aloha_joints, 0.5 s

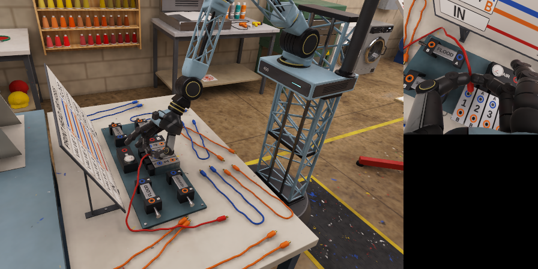R joints -1 49 11 106 15 -13 59, 866 150 119, 59 15 -79, 33 -94 7, 0, tips 0 -13 158, 30 95 176, 0 9 161, -30 95 177. Torso joints 639. Base. Camera 1156 931 746, -46 -71 -54, -87 49 8
[-0.015, 0.855, 0.200, 1.849, 0.264, -0.220, 1.028, 0.00, 0.000, -0.013, 0.158, 0.030, 0.095, 0.176, 0.000, 0.009, 0.161, -0.030, 0.095, 0.177, 0.639, 0.000, 0.000, 0.000]

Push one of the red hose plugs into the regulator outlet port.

[0.284, 0.941, 0.401, 1.920, -0.185, -0.548, 1.209, 0.00, 0.000, 0.000, 0.150, 0.030, 0.095, 0.176, 0.000, -0.011, 0.148, -0.030, 0.094, 0.177, 0.640, 0.000, 0.000, 0.000]
